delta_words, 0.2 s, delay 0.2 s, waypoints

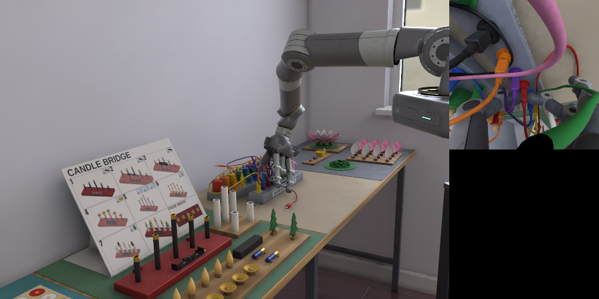R 138 511 1618, -36 89 -27, 52 -5 -85, 5, tips 0 -16 157, 30 95 176, 0 13 159, -30 105 172. Base. Camera 570, -1 23 97, 100 4 0

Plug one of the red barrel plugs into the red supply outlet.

R right 0 tipaway 0 close 2t500496500i500523486m500502500r500516488 B500500500
